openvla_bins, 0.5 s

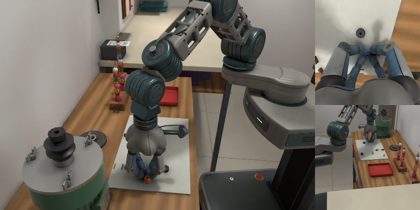R -32 181 706, -1 85 53, -73 36 -58, 25, tips 0 -22 158, 22 0 157, 0 22 158, -22 0 158. Base. Camera 555, 1 -85 -53

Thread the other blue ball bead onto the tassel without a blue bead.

128 129 129 128 128 128 22 128 133 128 125 128 128 128 124 128 133 128 128 128 128 128
